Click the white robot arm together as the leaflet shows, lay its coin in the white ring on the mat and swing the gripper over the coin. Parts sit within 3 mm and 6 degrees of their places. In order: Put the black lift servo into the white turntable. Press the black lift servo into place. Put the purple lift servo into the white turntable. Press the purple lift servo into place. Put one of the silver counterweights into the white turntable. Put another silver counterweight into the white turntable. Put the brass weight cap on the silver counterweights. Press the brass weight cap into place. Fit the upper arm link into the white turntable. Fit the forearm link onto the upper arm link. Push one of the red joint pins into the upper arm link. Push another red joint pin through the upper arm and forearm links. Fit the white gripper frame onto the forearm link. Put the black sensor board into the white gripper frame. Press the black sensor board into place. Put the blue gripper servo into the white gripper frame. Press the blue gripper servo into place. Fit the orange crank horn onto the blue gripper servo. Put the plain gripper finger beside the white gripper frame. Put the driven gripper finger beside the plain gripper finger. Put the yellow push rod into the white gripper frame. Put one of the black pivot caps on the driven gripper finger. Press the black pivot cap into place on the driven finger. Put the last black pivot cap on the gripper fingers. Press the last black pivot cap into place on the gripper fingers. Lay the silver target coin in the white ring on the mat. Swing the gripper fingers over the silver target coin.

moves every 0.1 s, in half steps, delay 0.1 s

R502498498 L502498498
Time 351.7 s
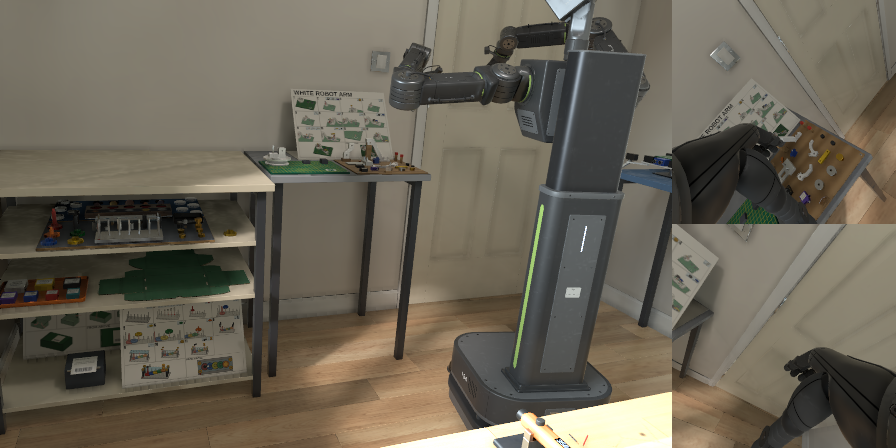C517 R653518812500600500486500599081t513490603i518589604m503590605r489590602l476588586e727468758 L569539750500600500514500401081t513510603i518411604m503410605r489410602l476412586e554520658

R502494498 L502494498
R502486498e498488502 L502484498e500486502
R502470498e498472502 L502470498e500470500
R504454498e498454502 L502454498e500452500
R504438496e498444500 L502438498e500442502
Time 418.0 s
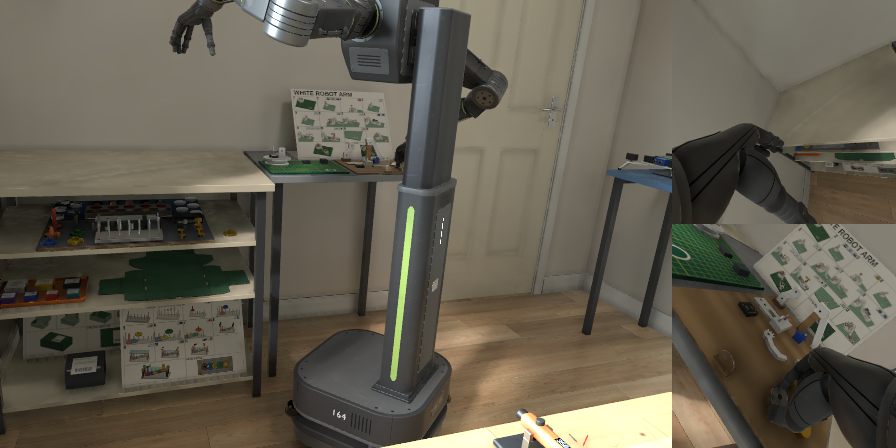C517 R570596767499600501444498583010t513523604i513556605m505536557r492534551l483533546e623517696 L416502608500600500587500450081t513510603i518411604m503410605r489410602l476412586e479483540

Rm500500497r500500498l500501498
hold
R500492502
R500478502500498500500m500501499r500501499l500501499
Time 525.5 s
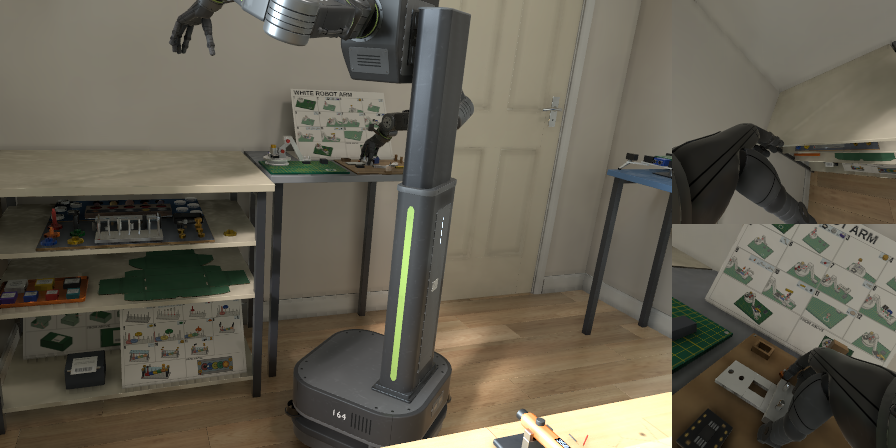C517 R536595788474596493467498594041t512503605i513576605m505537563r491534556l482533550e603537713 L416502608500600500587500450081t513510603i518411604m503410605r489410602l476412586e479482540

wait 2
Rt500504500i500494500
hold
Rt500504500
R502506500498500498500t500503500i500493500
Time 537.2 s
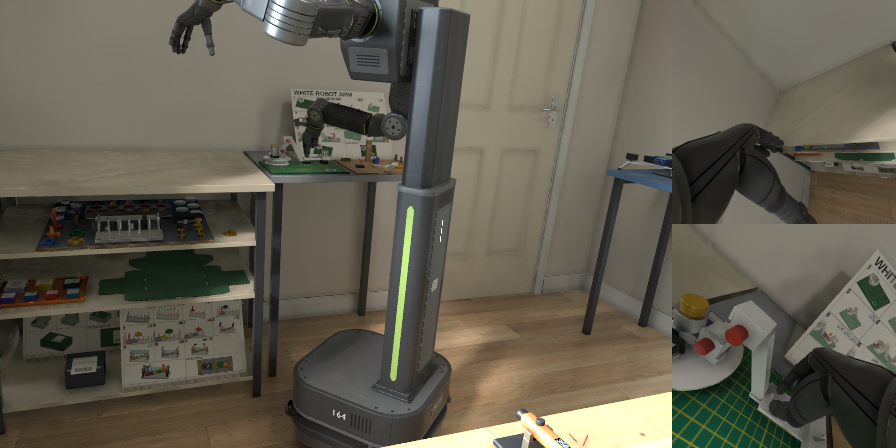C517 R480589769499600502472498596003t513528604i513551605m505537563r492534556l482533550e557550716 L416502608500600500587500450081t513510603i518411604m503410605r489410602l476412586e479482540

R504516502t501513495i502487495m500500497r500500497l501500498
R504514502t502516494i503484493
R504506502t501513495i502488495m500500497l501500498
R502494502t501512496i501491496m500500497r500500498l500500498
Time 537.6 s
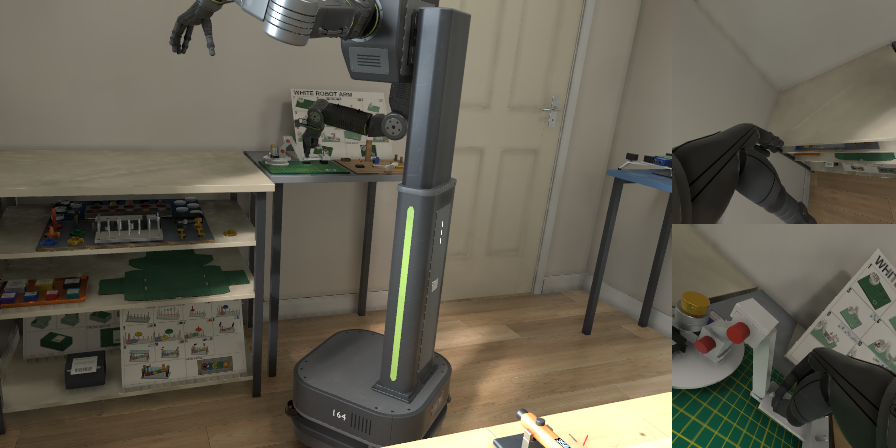C517 R480590769498600502472498596000t513534602i515543602m505537560r492534553l483533549e557550716 L416502608500600500587500450081t513510603i518411604m503410605r489410602l476412586e479482540

R502488504t502514495i502489495r500500498l500500498
R502484502t499493503i499508503m500499503r500500502l500500502e501498508
Rr500500502l500500502
Rt499493502i498507502m500500504
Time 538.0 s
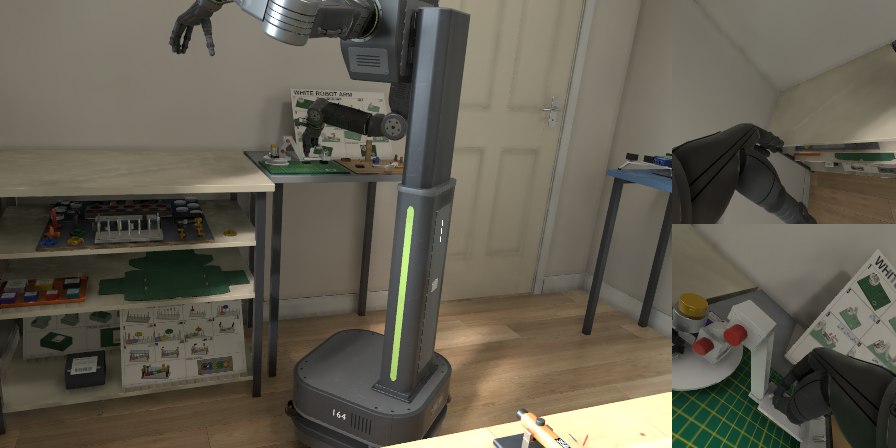C517 R480589770499600502472498596000t513535602i516544603m505537558r492534552l482533547e557550716 L416502609500600500587500450081t513510603i518411604m503410605r489410602l476412586e479482540

Ri498503501r500500502l500500501
R502498500l500500501
hold
hold
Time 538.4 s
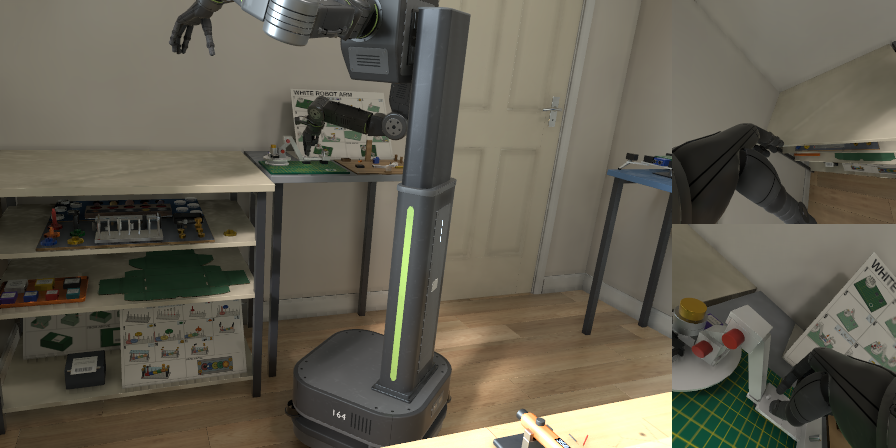C517 R480588769499600502472498596003t512528604i513551606m505537562r492533555l482533550e557550717 L416502608500600500587500450081t513510603i518411604m503410605r489410602l476412586e479482540

hold
hold
R504502500500500498500
R504508500
R502512500
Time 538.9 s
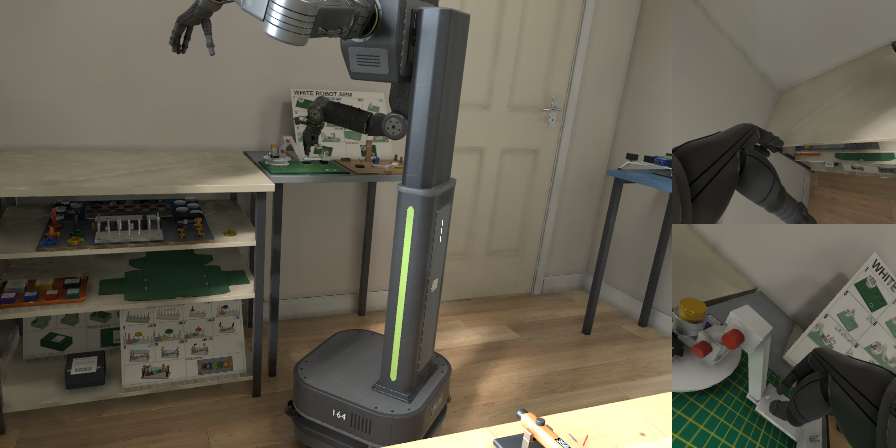C517 R480588769499600502472498596003t512528604i513551606m505537562r492534555l482533550e557550717 L416502609500600500587500450081t513510603i518411604m503410605r489410602l476412586e479482540

R502514500
R502514500
R504514500
R504520500
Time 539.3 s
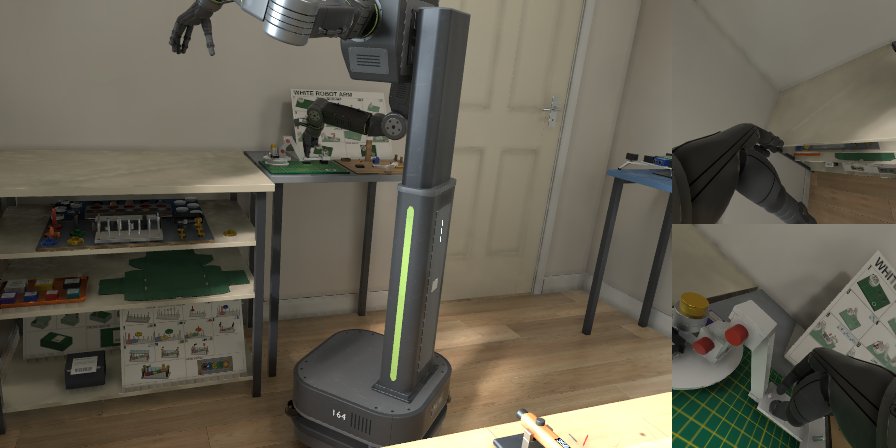C517 R480589769500600502472498596003t512528604i513551606m505537562r492534555l482533550e557550717 L416502608500600500587500450081t513510603i518411604m503410605r489410602l476412586e479482540

R504522500
R504522500498500500500
R504518502
R504508502t500499501
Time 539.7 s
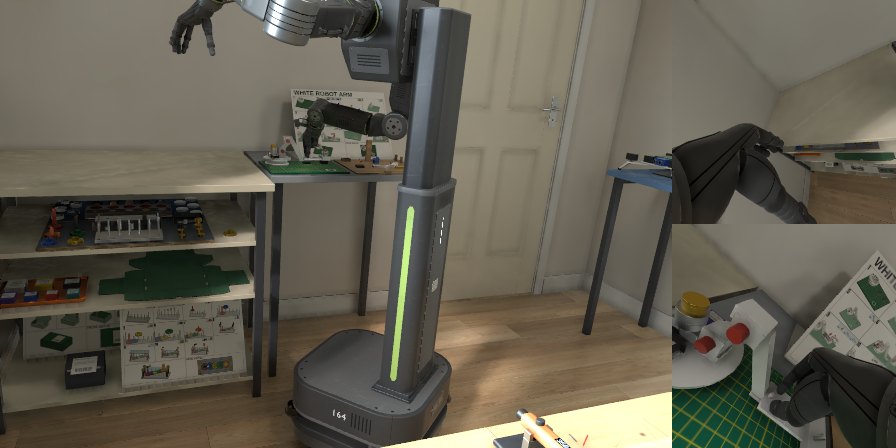C517 R480590769499600502472497596002t512529604i513551606m505537562r492534555l482533550e557550717 L416502608500600500587500450081t513510603i518411604m503410605r489410602l476412586e479482540

R504498502
R502492502
R502488500t500498500
R502488500
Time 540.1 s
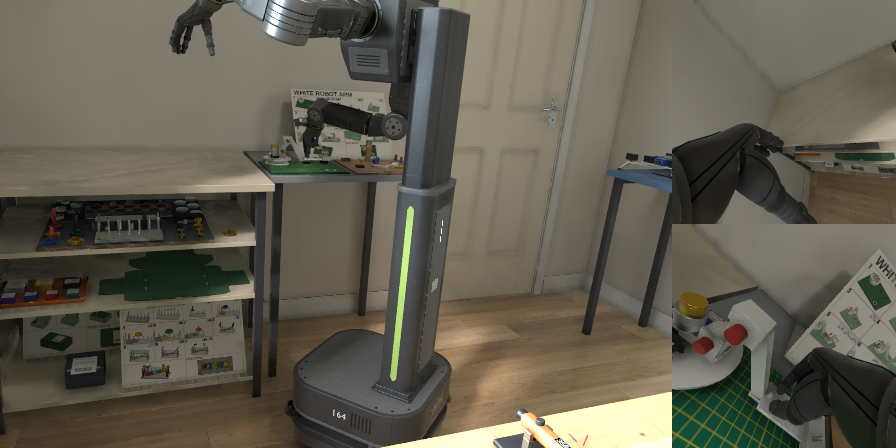C517 R480589769499600501472498596003t513528605i513551606m505537562r492534555l482533550e557550717 L416502609500600500587500450081t513510603i518411604m503410605r489410602l476412586e479482540

Rt500500499
hold
Rt500501500
hold
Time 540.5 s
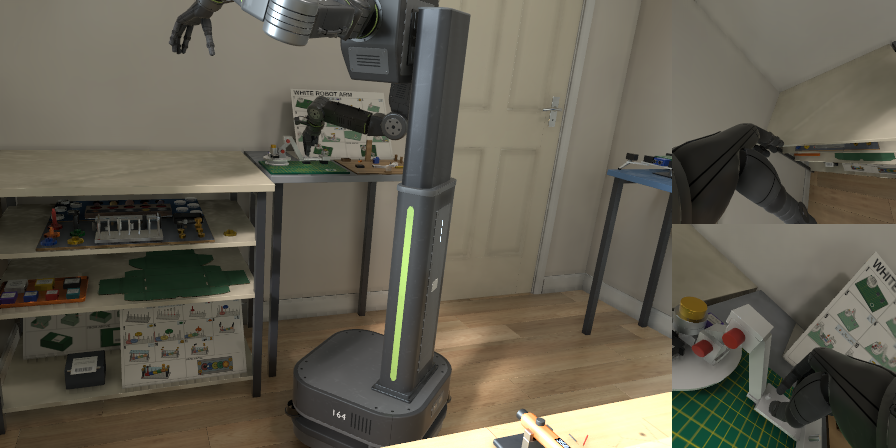C517 R480588769500600502472498596003t513528604i513551606m505537562r492534555l482533550e557550717 L416502608500600500587500450081t513510603i518411604m503410605r489410602l476412586e479482540

hold
R504486500t500496500i500504500
R510474501t500490500i500510500
R532466501t500488500i500512500
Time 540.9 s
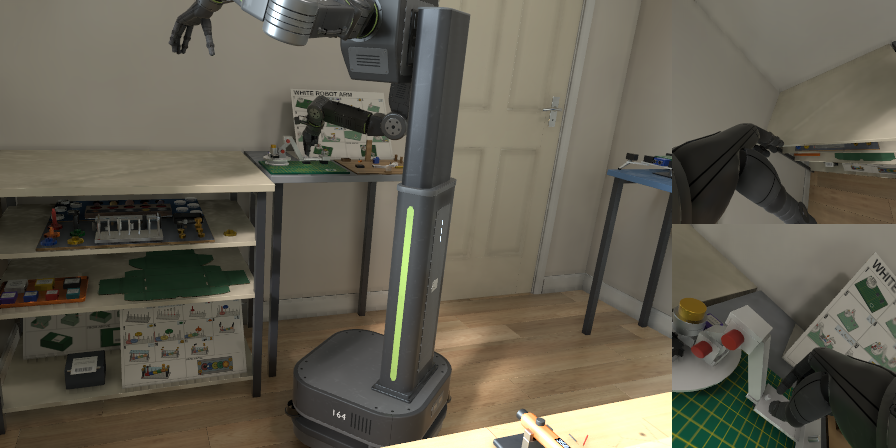C517 R480587769499600502472498596005t513526604i513552606m505537562r492534555l482533550e557550717 L416502609500600500587500450081t513510603i518411604m503410605r489410602l476412586e479482540

R558466502
R590472503
R618480503
R642488506e630482486
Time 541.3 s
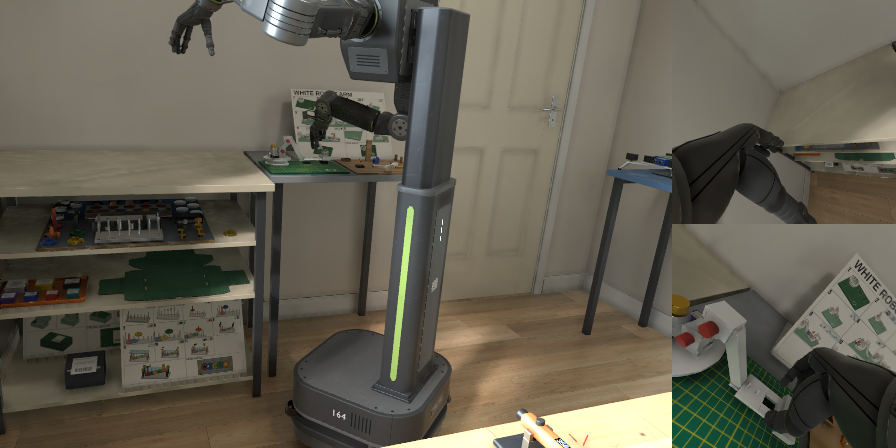C517 R489582769499600502472498596021t512516604i513563606m505537562r492534555l482533550e563550716 L416502609500600500587500450081t513510603i518411604m503410605r489410602l476412586e479482540

R656494505e642470481
R656502505e643460477
R646510504
R628520504
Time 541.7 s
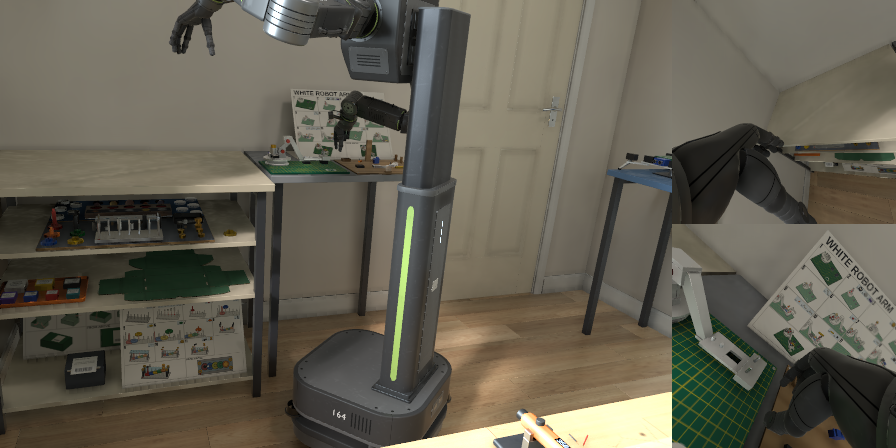C517 R512582770499600502472498596022t512516604i513563606m505537562r492534555l482533550e584547713 L416502609500600500587500450081t513510603i518411604m503410605r489410602l476412586e479482540

R608530504
R580540504
R556546501
R532544501
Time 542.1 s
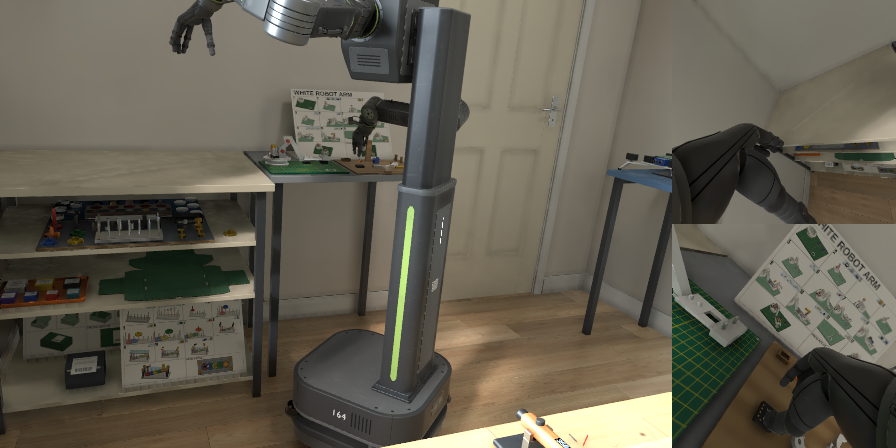C517 R528586770499600502472498596022t512516604i513563606m505537562r492534555l482533550e599540708 L416502609500600500587500450081t513510603i518411604m503410605r489410602l476412586e479482540

R516534502
R506522501
hold
hold
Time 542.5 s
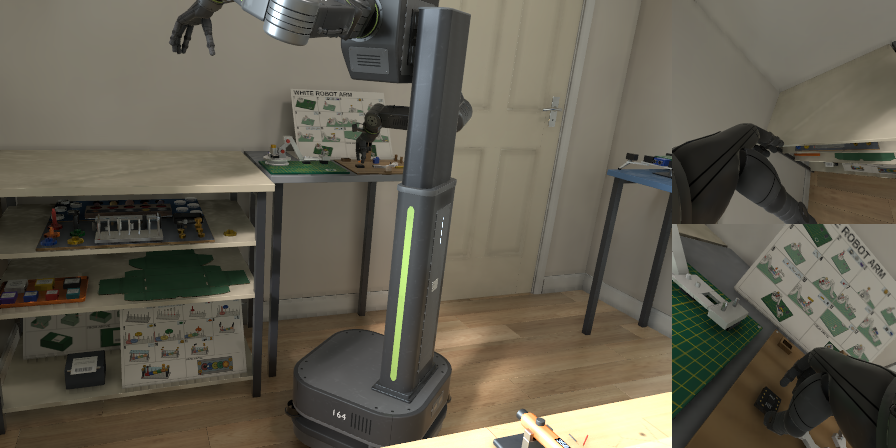C517 R531591770499600502472498596022t512516604i513563606m505537562r492534555l482533550e601539706 L416502609500600500587500450081t513510603i518411604m503410605r489410602l476412586e479482540

hold
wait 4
R500510502
R500520502
R500526502
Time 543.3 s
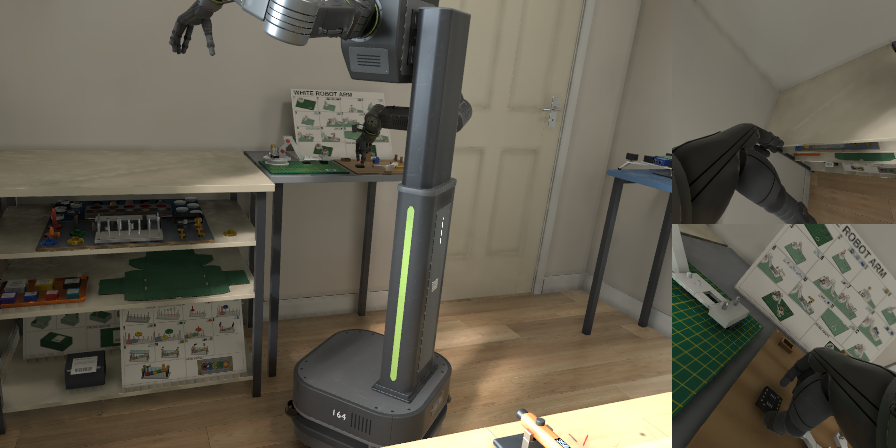C517 R531592770499600502472498596022t512516604i513563606m505537562r492534555l482533550e601539706 L416502609500600500587500450081t513510603i518411604m503410605r489410602l476412586e479482540

R502526500
R502518500
R502510500
hold
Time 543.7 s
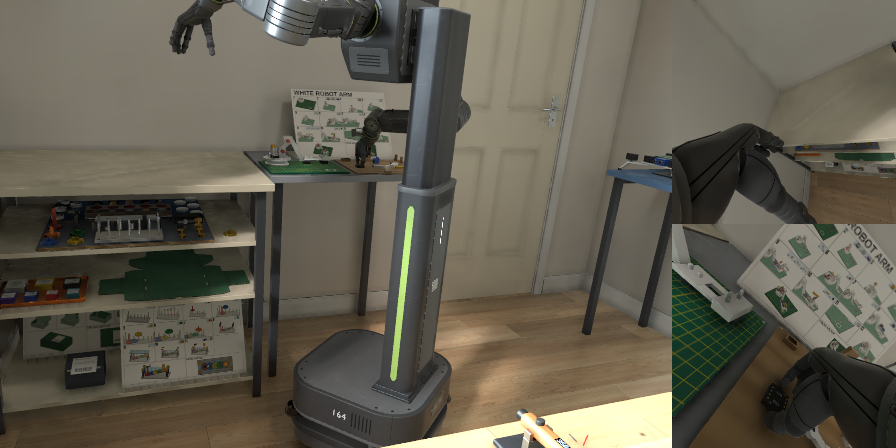C517 R531596770499600502472498596022t512516604i513563606m505537562r492534555l482533550e600540706 L416502609500600500587500450081t513510603i518411604m503410605r489410602l476412586e479482540

hold
hold
Rt500505500i499494500
hold
Ri500494500
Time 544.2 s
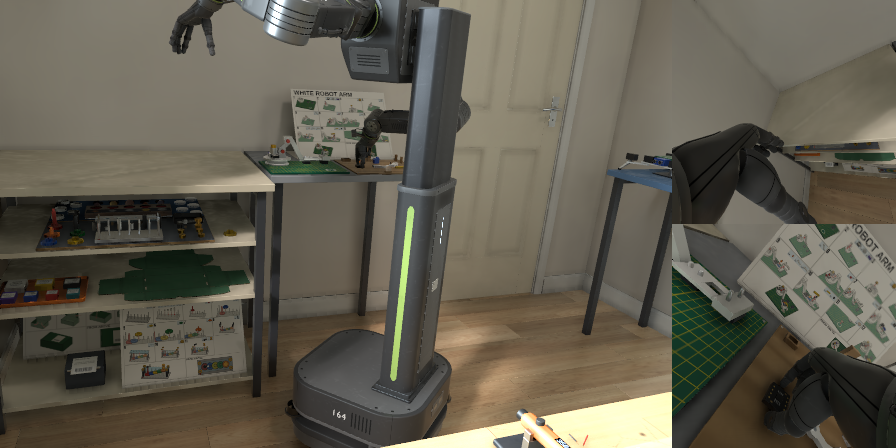C517 R531596770499600501472498596020t512516605i512561606m505537562r492534555l482533550e599540706 L416502608500600500587500450081t513510603i518411604m503410605r489410602l476412586e479482540

Rt500505500i500493500
Rt501505500i501493500
Ri501493500
Rt501505499i501495498
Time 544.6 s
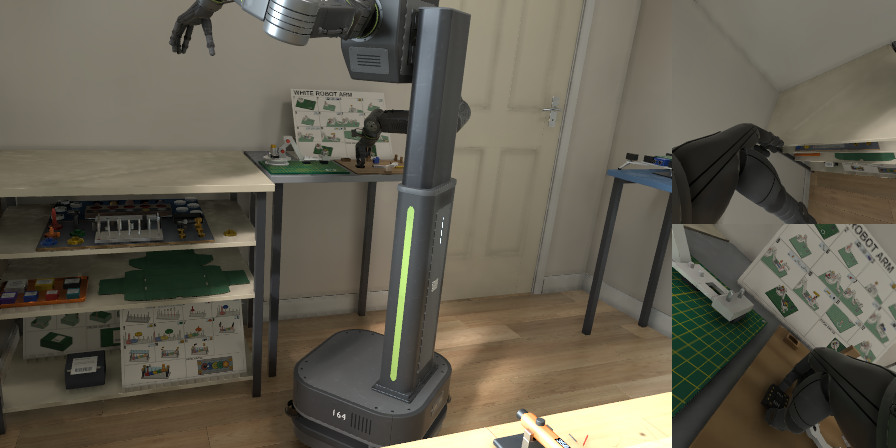C517 R531596770499600502472498596014t512519605i512555606m505537562r492534555l482533550e599540706 L416502608500600500587500450081t513510603i518411604m503410605r489410602l476412586e479482540

Rt501510498i502490497m500500498r500501498l500500499
Rt501515496i502486495m500500497r500500497l500500498
Rl501500498
Rt501516496i502485495m500500497r500500498l501500498
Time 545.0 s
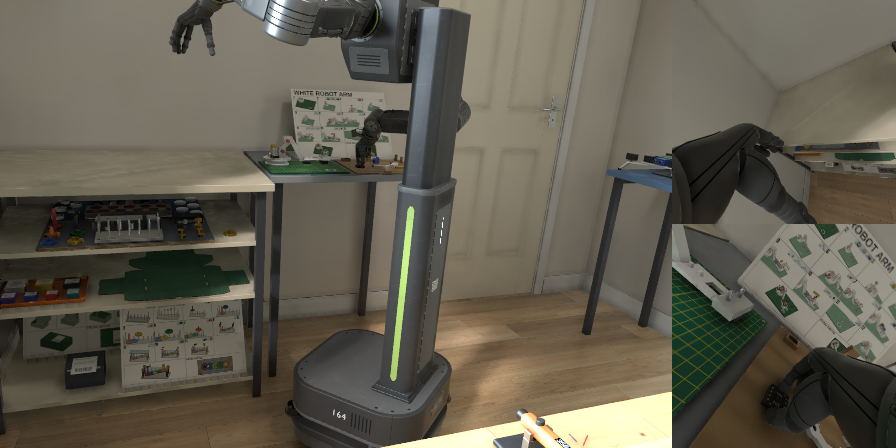C517 R531596770499600502472498596013t512520605i513553606m505537560r492534553l482533549e599540706 L416502608500600500587500450081t513510603i518411604m503410605r489410602l476412586e479482540

Rr500500498l501500498
Rm500500497r500500498l500500498
hold
Rm500500497r499500498l500500498
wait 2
R502488500m500500498r500501498l500501498
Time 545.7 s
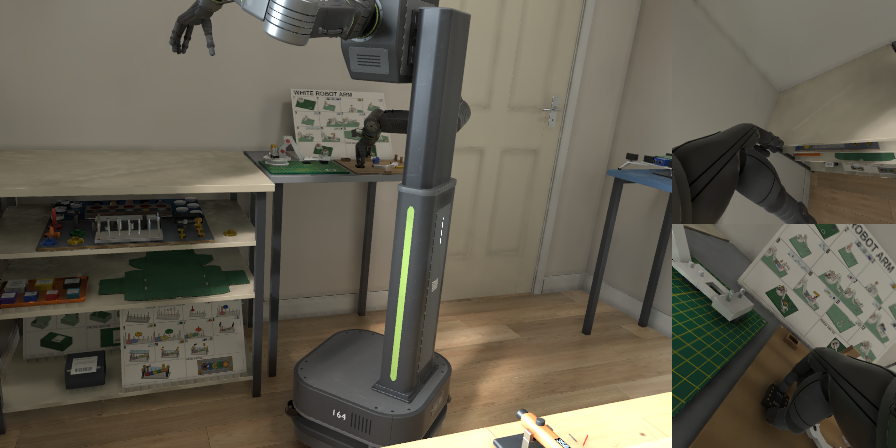C517 R531596770499600501472498596013t512520605i513553606m506537555r492534550l482533545e599540706 L416502608500600500587500450081t513510603i518411604m503410605r489410602l476412586e479482540

R500470500
R490448501e507494515
R474432500500498500500e498500524
R440428498
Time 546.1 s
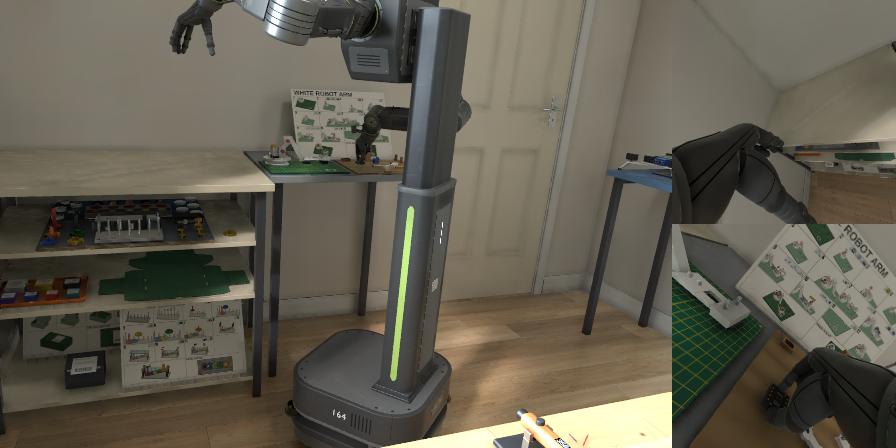C517 R530591770500600502472498596013t512520605i513553606m506537553r492534548l482534543e600540706 L416502609500600500587500450081t513510603i518411604m503410605r489410602l476412586e479482540

R406432497500496500500t502515496m500501500r500501499l500501499
R370450498
R346466497500496500500
R340484497500496500500
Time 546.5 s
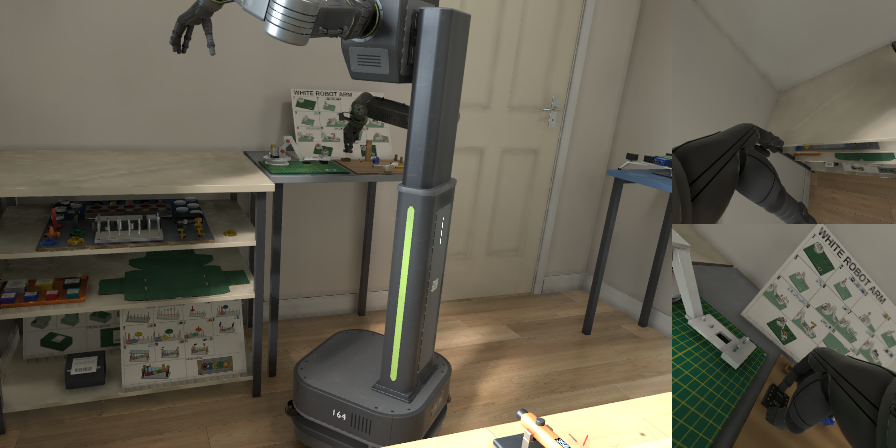C517 R515582770499600502471498596013t513520605i513553606m506538553r492535547l482535542e592544711 L416502609500600500587500450081t513510603i518411604m503410605r489410602l476412586e479482540

R346494495
R362504495500496502500e377518526
R382510495500496502500
R408520497500496502500
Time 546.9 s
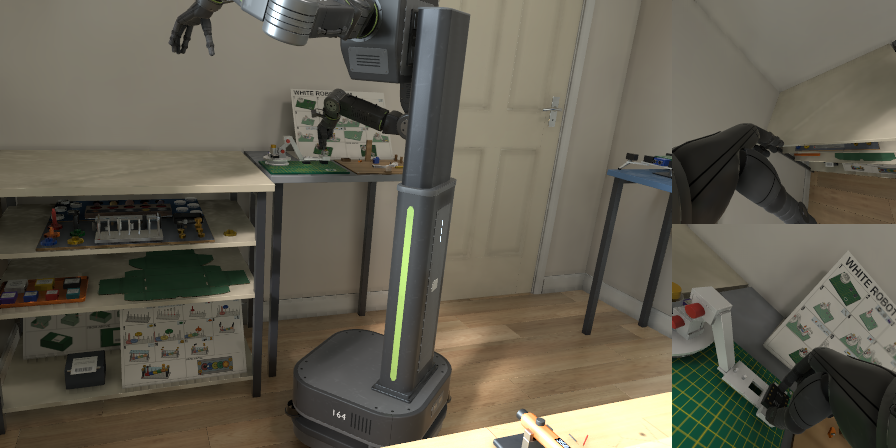C517 R491581769500600502469499595013t513520605i513553606m506538553r492535547l482535542e570549717 L416502609500600500587500450081t513510603i518411604m503410605r489410602l476412586e479482540

R432528498
R460532498
R482530500
hold
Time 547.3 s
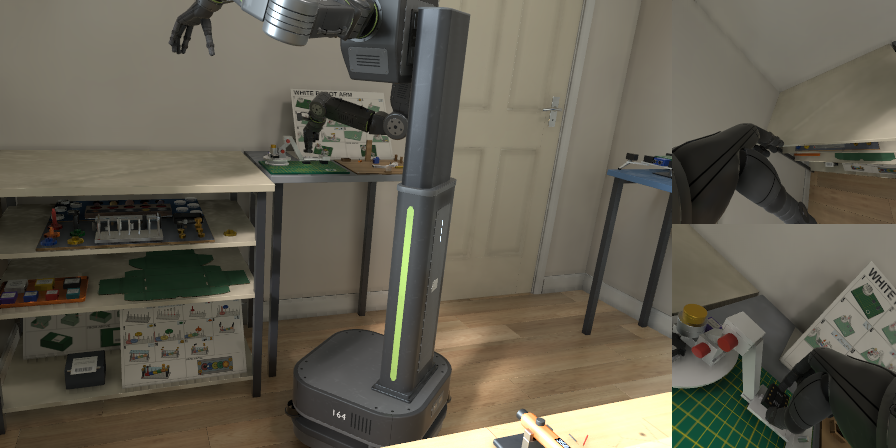C517 R480585769500600502468499595013t513520605i513553606m506538553r492535547l482535542e559550718 L416502609500600500587500450081t513510603i518411604m503410605r489410602l476412586e479482540

R500510500
hold
hold
hold
hold
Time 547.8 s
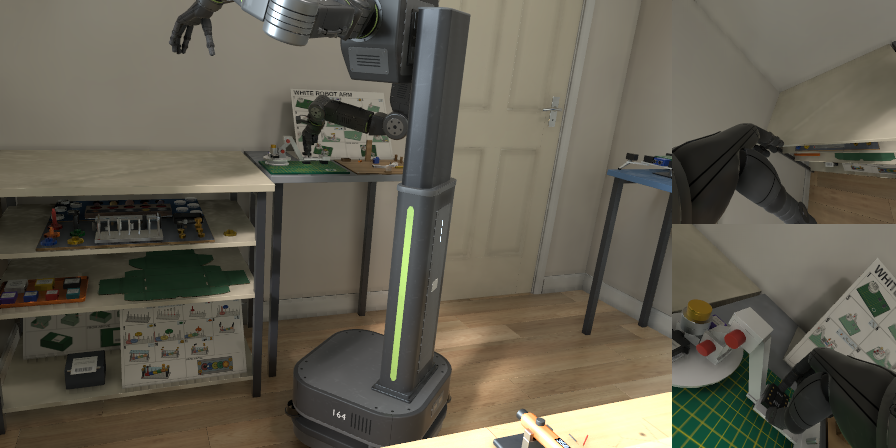C517 R480587769499600502468498595013t513520605i513553606m506538553r492535547l482535542e558550718 L416502609500600500587500450081t513510603i518411604m503410605r489410602l476412586e479482540

hold
R504500502
R504502504
R501502506
R502500504500500498500
R502502502
R502506502
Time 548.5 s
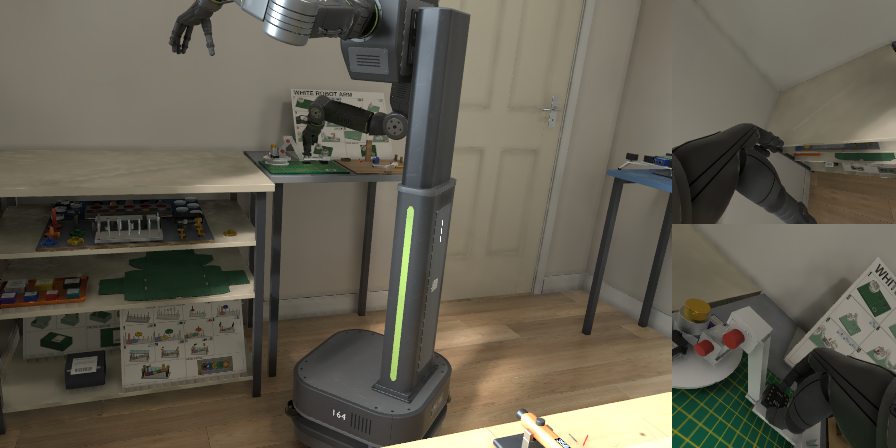C517 R480587770499600502468498595013t513520605i513553606m506538553r492535547l482535542e558550718 L416502609500600500587500450081t513510603i518411604m503410605r489410602l476412586e479482540

R502510500
R502512500
R504512500
hold
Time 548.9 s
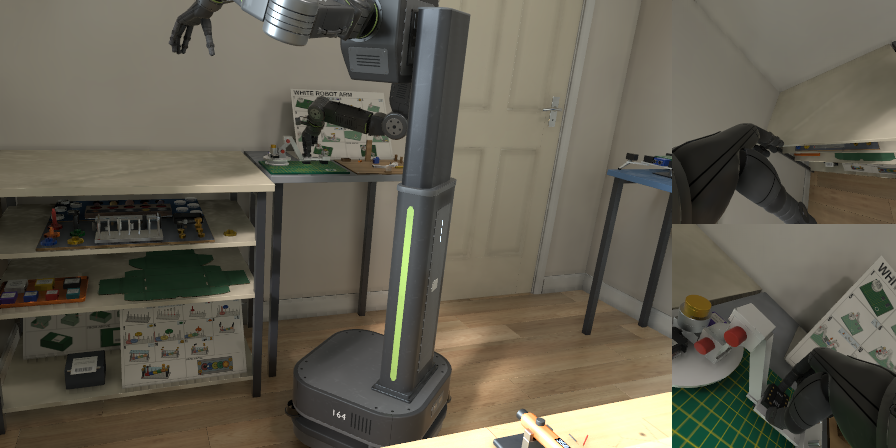C517 R480589770500600502468499595013t513520605i513553606m506538553r492535547l482535542e558550718 L416502609500600500587500450081t513510603i518411604m503410605r489410602l476412586e479482540

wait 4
Rt500508498i501493498
Rt499500500i500500501
Rt500499500i500501500
Rt500498500i500501500
Rt500498500i500502499
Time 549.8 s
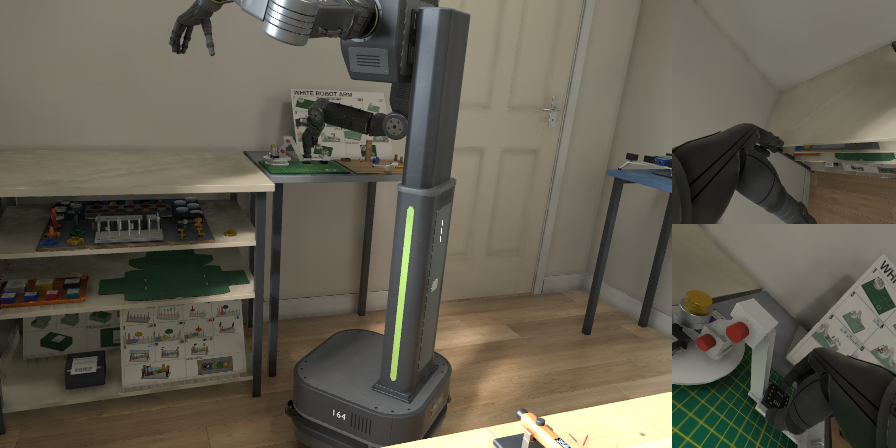C517 R480589770500600502468498595015t513519605i513555606m506538553r492535547l482535542e558550718 L416502609500600500587500450081t513510603i518411604m503410605r489410602l476412586e479482540

Rt500497500i500503500
Rt500497500i500504500
Rt500499500i500505500m500499503r500499502l500500502
Rt500501500i500503500m500499506r500499505l500499502
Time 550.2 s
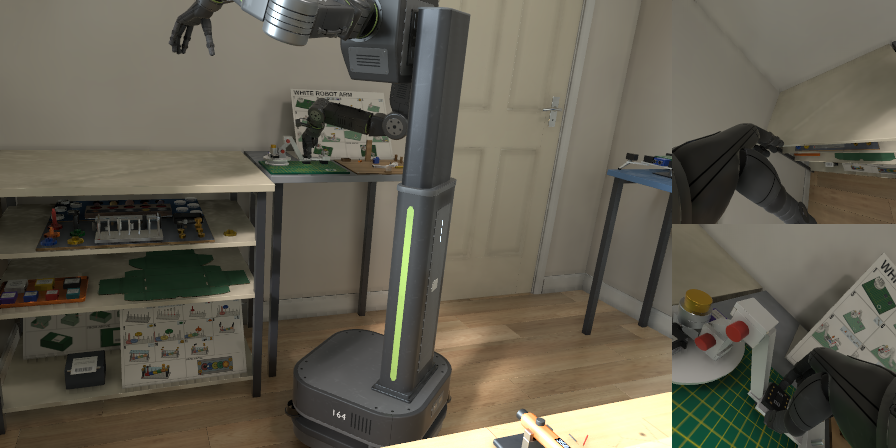C517 R480590770500600502468499595019t512516605i513558606m506538553r492535547l482535542e558550718 L416502609500600500587500450081t513510603i518411604m503410605r489410602l476412586e479482540

Rt500502500m500498506r500499504l501498505
R502498500m500500505l500499503
R502494500m500500504r500500502l501498503
R502488502t500501500l500499502
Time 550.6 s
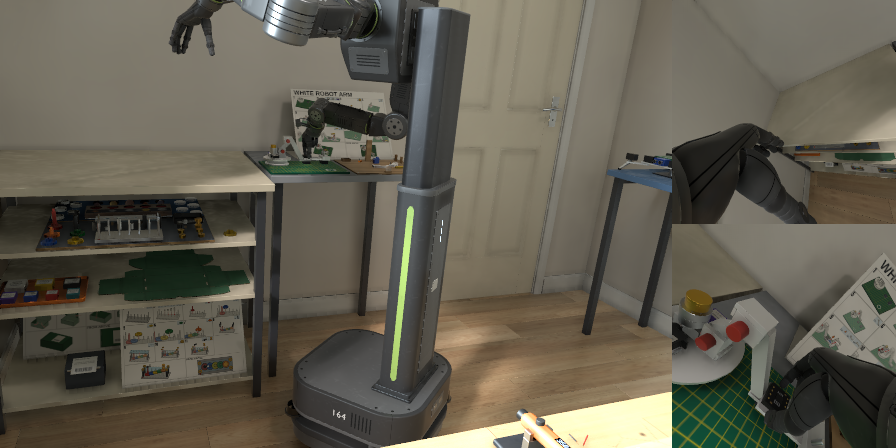C517 R480590770500600502468499595019t513517605i513561606m506536559r492534551l482533546e558550718 L416502609500600500587500450081t513510603i518411604m503410605r489410602l476412586e479482540

R500480504r500500502l501499502
R499476510r500500502
R496482520l500500501
R494490524r500500502
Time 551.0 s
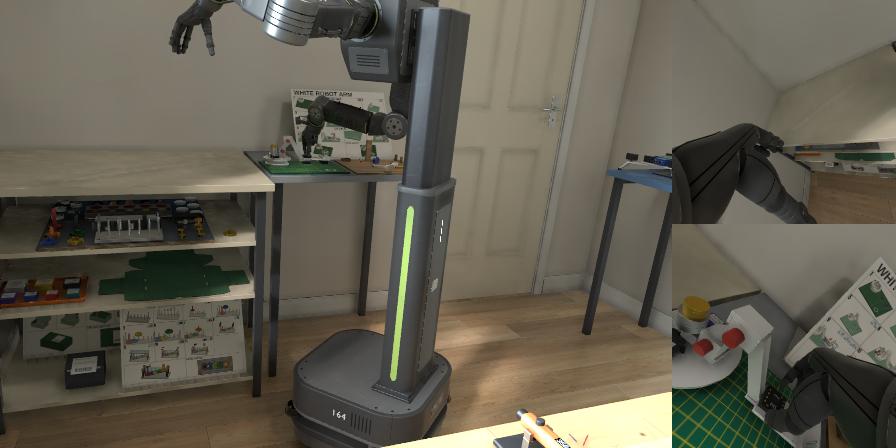C517 R480587770500600502468498595018t513518605i513561606m506536562r492534553l482532549e558550719 L416502609500600500587500450081t513510603i518411604m503410605r489410602l476412586e479482540

R494498524
R494502520l500501501
R499510512
R501518506
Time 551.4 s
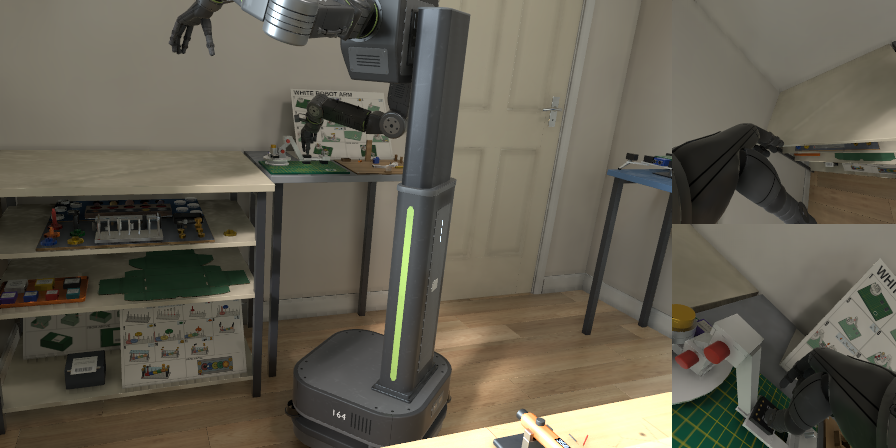C517 R478586774500600502468499595018t513518605i513561606m506536562r492534555l482532549e556549721 L416502609500600500587500450081t513510603i518411604m503410605r489410602l476412586e479482540

R502524502
R502526502
R502526502
R504518502
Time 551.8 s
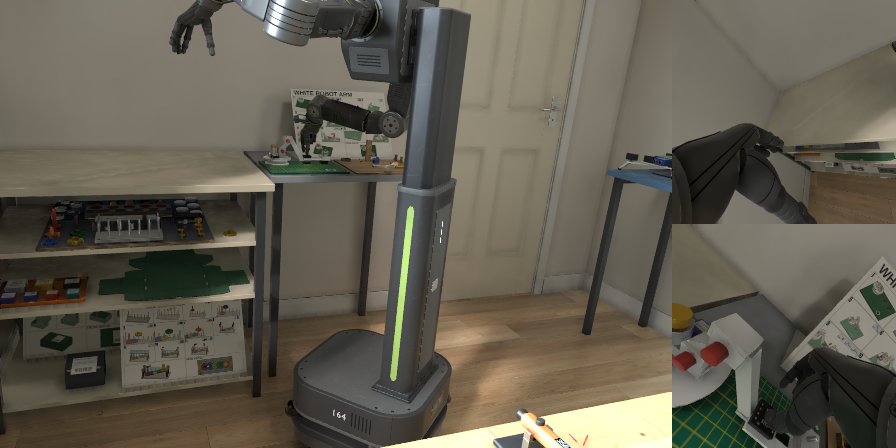C517 R478587774500600501468499595019t512518604i513561606m506536562r492534555l482533550e555549721 L416502608500600500587500450081t513510603i518411604m503410605r489410602l476412586e479482540

R504506502
R504494502
R502488502
R502484500
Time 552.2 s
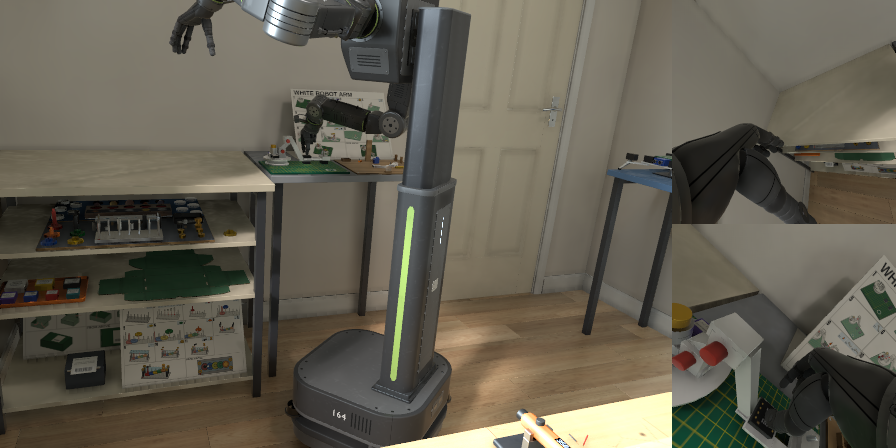C517 R478587774500600501468499595019t513517604i513561606m506536562r492534555l482533550e555549721 L416502608500600500587500450081t513510603i518411604m503410605r489410602l476412586e479482540

hold
R504490498
hold
hold
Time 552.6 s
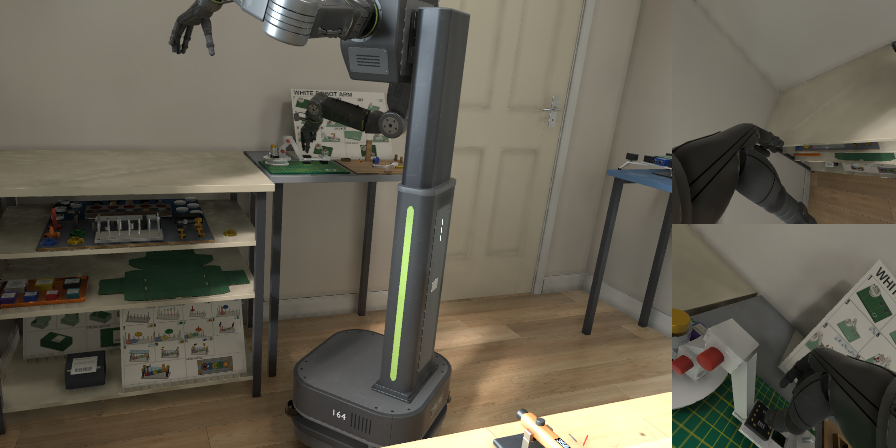C517 R478585774500600502468499595018t513518605i513561606m506536562r492534555l482533550e555549721 L416502609500600500587500450081t513510603i518411604m503410605r489410602l476412586e479482540

hold
hold
hold
R510492503500496500500t500499500
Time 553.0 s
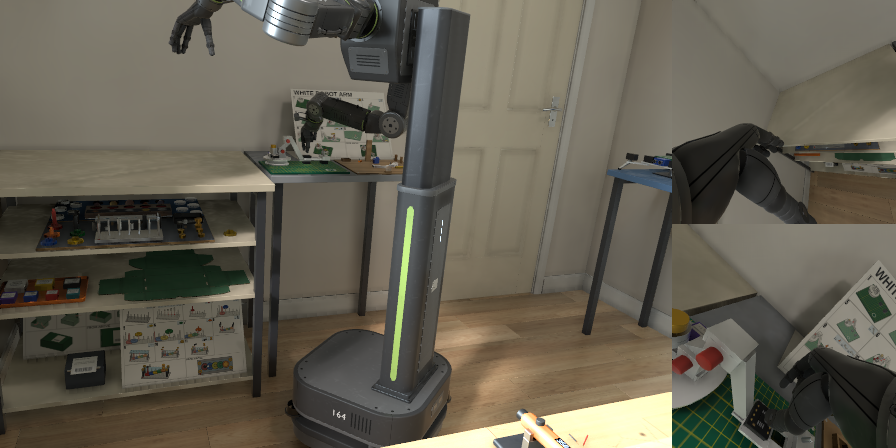C517 R478585774500600502468499595018t513518605i513561606m506536562r492534555l482533550e555549721 L416502609500600500587500450081t513510603i518411604m503410605r489410602l476412586e479482540

R522484506500488498500
R541480514502476496500e553492529
R560482520503464494500
R578488526505452492500
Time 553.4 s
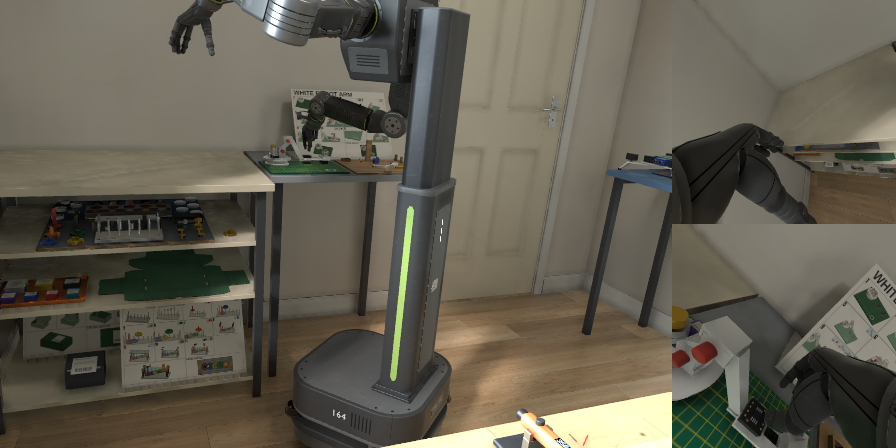C517 R481583775501600502463498593019t513517605i513561606m506536562r492534555l482533550e558549723 L416502608500600500587500450081t513510603i518411604m503410605r489410602l476412586e479482540

R590492527505444490500
R592494529507438491500
R590494527507434491500
R588496526509434491500
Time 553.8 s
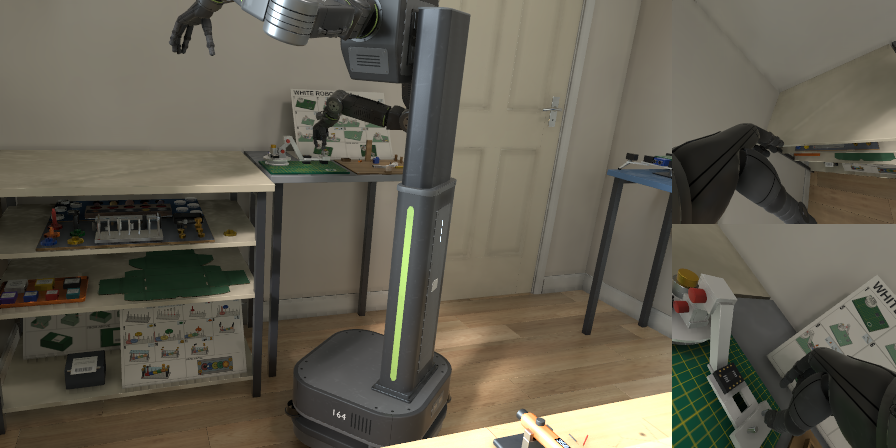C517 R493582779505600506439498579019t513517605i513561606m506536562r492534555l482533550e576545730 L416502609500600500587500450081t513510603i518411604m503410605r489410602l476412586e479482540

R586496524509432493500
R584498524511434493500
R582498524511434495500
R578498524511436495500
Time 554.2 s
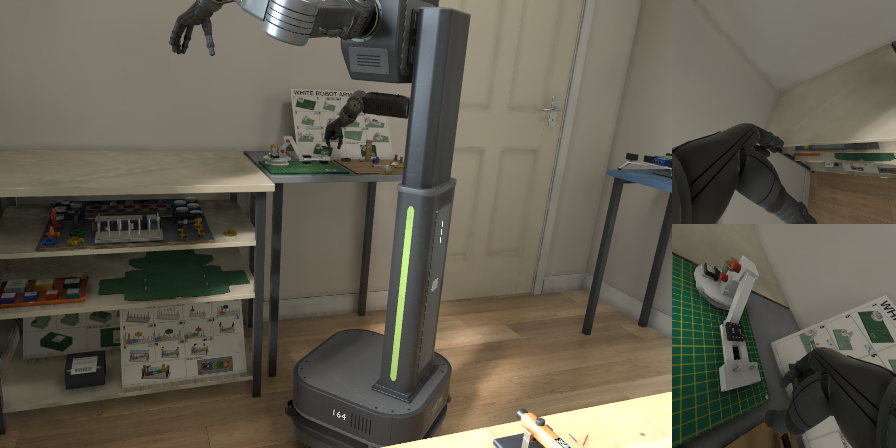C517 R507582783506599513415498552019t513517605i513561606m506536562r492534555l482533550e594533740 L416502609500600500587500450081t513510603i518411604m503410605r489410602l476412586e479482540

R574498521508440497500
R563498518508448497500
R551498515506460499500
R533498511504474500500
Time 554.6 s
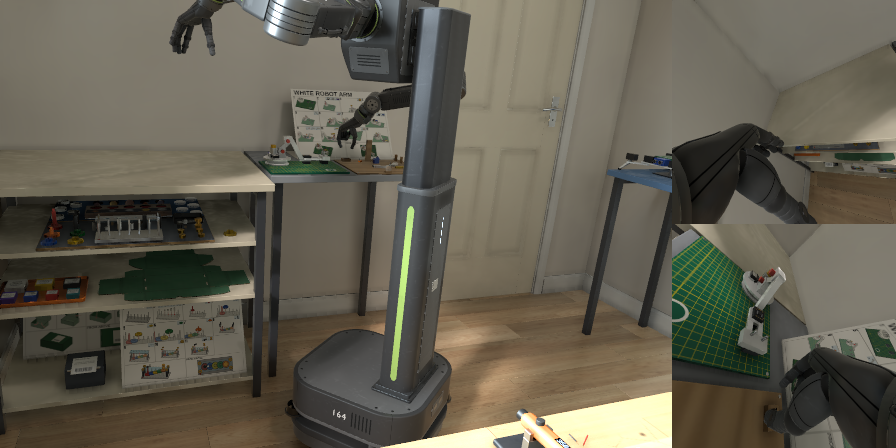C517 R518581787503598520402498522019t513517605i513561606m506536562r492534555l482533550e606514750 L416502609500600500587500450081t513510603i518411604m503410605r489410602l476412586e479482540

R518500506502486500500
hold
hold
hold
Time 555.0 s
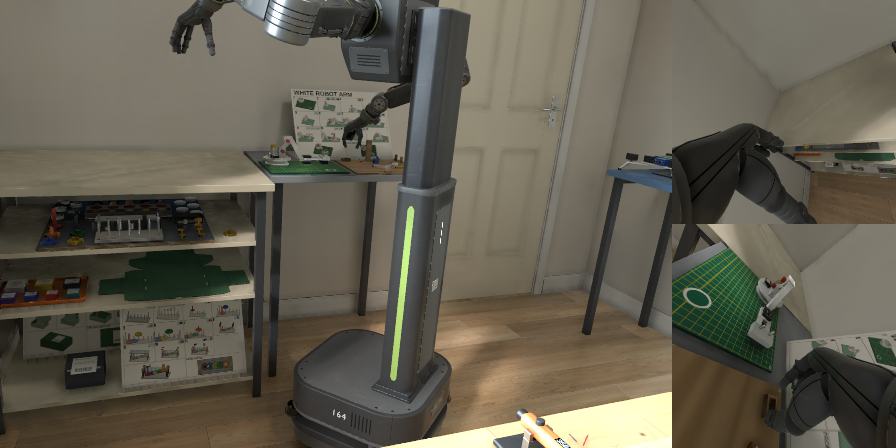C517 R522581788500597522401498510019t513517605i513561606m506536562r492534555l482533550e607506754 L416502609500600500587500450081t513510603i518411604m503410605r489410602l476412586e479482540

hold
Re503514488
Re505544464
Re506574440
Re500594420
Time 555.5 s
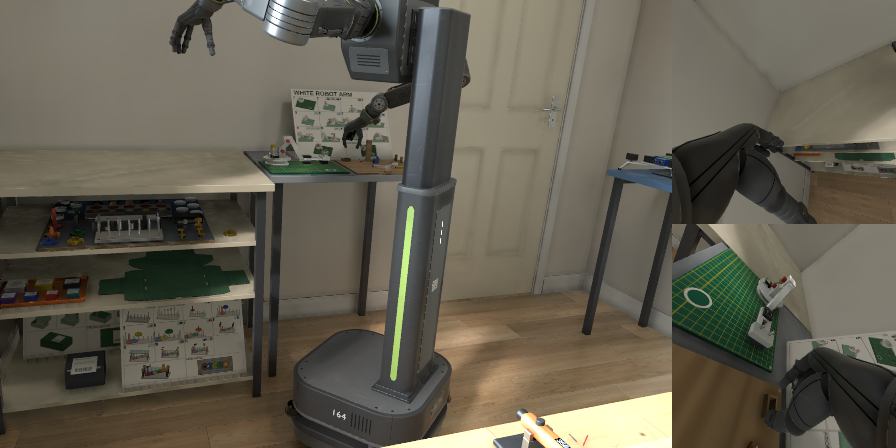C517 R522581788501597522401498510019t513517605i513561606m506536562r492534555l482533550e607508753 L416502609500600500587500450081t513510603i518411604m503410605r489410602l476412586e479482540

Re487606408
Re473608403
Re457608401
Re443602404
